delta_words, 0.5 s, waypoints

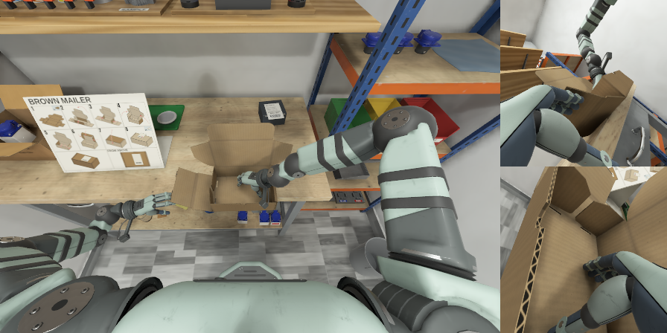R -2 630 317, 0 100 2, -85 -1 53, 81, tips 13 -10 103, 18 88 104, 3 88 105, -11 89 102. L -287 622 241, 76 62 22, -59 79 -16, 81, tips 13 11 103, 18 -90 104, 4 -89 105, -10 -90 102. Base. Head 0 56. Camera 1544, 0 83 56, 100 0 0

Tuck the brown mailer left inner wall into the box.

R right 1 down 12 tipnear 2 tipright 2t500500500i500499500m499512499r500500500 L right 18 up 21 away 5 tipaway 1 cw 1 tipright 3 close 1t500500500i500501500m500499500r500500500 B500500500 E502497
